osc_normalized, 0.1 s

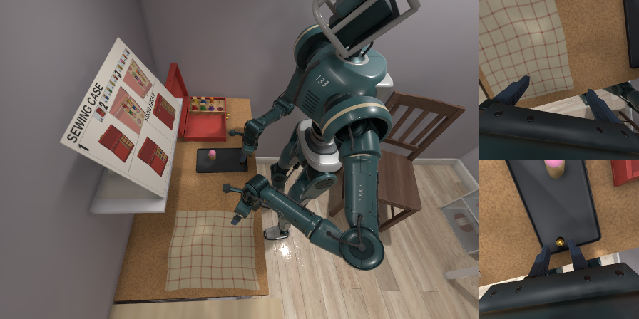R 324 -7 70, 17 -2 -99, -9 -100 0, 36. L 354 302 154, 15 -8 -98, -50 -87 0, 110. Base. Camera 431 633 949, -8 -57 -81, -100 5 7

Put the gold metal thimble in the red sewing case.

[0.004, -0.005, -0.059, 0.000, 0.000, 0.000, 0.35, 0.000, 0.000, 0.000, 0.000, 0.000, 0.000, -1.00, 0.000, 0.000, 0.000]
